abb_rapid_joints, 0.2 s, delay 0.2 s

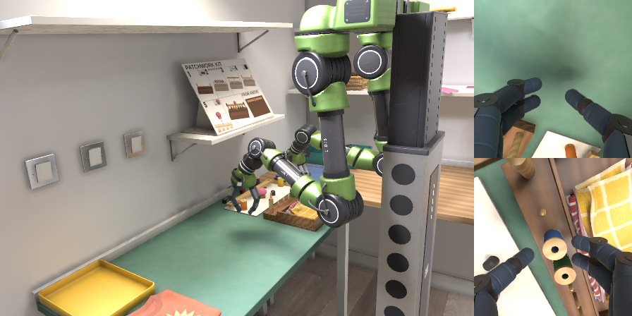R joints -4 -17 128 -12 -76 -163, 396 -222 86, -6 0 -100, -97 25 6, 43, tips 0 -31 145, 12 30 146, -12 29 146. L joints -16 -16 131 -23 -81 -147, 399 174 113, 1 0 -100, 94 35 1, 27, tips 0 23 146, 12 -21 147, -12 -22 147. Torso joints 635. Base. Camera -361 1193 670, 58 -76 -28, -80 -59 -6
T_ROB_R: MoveAbsJ [-3.7,-16.7,127.6,-11.8,-76.2,-163.1], vmax, fine, tool0;
T_ROB_R: g_MoveTo 42.9;
T_ROB_R: Set_thumb [0.0,-30.7,145.3];
T_ROB_R: Set_index [11.5,29.5,146.0];
T_ROB_R: Set_middle [-11.5,29.1,146.1];
T_ROB_L: MoveAbsJ [-16.2,-15.9,130.9,-23.1,-81.3,-146.7], vmax, fine, tool0;
T_ROB_L: g_MoveTo 27.2;
T_ROB_L: Set_thumb [0.0,22.9,145.5];
T_ROB_L: Set_index [11.5,-21.3,146.6];
T_ROB_L: Set_middle [-11.5,-21.6,146.7];
Set_torso [634.9];
Set_base [0.0,0.0,0.0];

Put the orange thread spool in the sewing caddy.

T_ROB_R: MoveAbsJ [-7.3,-15.2,128.4,-13.4,-76.7,-160.4], vmax, fine, tool0;
T_ROB_R: g_MoveTo 43.3;
T_ROB_R: Set_thumb [0.0,-30.9,145.3];
T_ROB_R: Set_index [11.5,30.1,145.9];
T_ROB_R: Set_middle [-11.5,29.7,146.1];
T_ROB_L: g_MoveTo 26.8;
T_ROB_L: Set_thumb [0.0,22.6,145.5];
T_ROB_L: Set_index [11.5,-21.0,146.6];
T_ROB_L: Set_middle [-11.5,-22.0,146.8];
Set_base [0.2,0.1,0.0];
